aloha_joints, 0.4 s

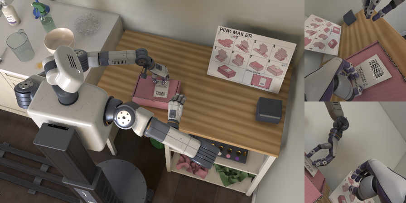R joints -48 74 -20 124 87 72 -58, 369 -369 961, 88 -20 -44, 48 24 85, 16, tips 15 31 125, 21 63 126, 5 62 125, -13 63 121, -27 66 109. L joints 67 -9 -88 61 72 -52 -9, 503 -229 895, -2 9 -100, -21 97 9, 23, tips 15 -26 124, 21 -63 124, 4 -66 124, -13 -63 121, -28 -65 109. Torso joints 768. Base. Camera -503 -559 2399, 49 19 -85, 26 -96 -7
[1.170, -0.161, -1.534, 1.057, 1.258, -0.916, -0.162, 0.24, 0.015, -0.026, 0.124, 0.021, -0.063, 0.124, 0.004, -0.066, 0.124, -0.013, -0.063, 0.121, -0.028, -0.065, 0.109, -0.840, 1.295, -0.343, 2.156, 1.519, 1.249, -1.014, 0.17, 0.015, 0.031, 0.125, 0.021, 0.063, 0.126, 0.005, 0.062, 0.125, -0.013, 0.063, 0.121, -0.027, 0.066, 0.109, 0.768, 0.000, 0.000, 0.000]

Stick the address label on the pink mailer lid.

[1.179, -0.146, -1.543, 1.139, 1.222, -0.939, -0.079, 0.25, 0.015, -0.028, 0.124, 0.021, -0.066, 0.125, 0.004, -0.068, 0.125, -0.013, -0.064, 0.121, -0.028, -0.066, 0.109, -0.844, 1.297, -0.342, 2.158, 1.518, 1.254, -1.014, 0.17, 0.015, 0.031, 0.125, 0.021, 0.063, 0.126, 0.005, 0.062, 0.125, -0.013, 0.063, 0.121, -0.027, 0.065, 0.109, 0.768, 0.000, 0.000, 0.000]
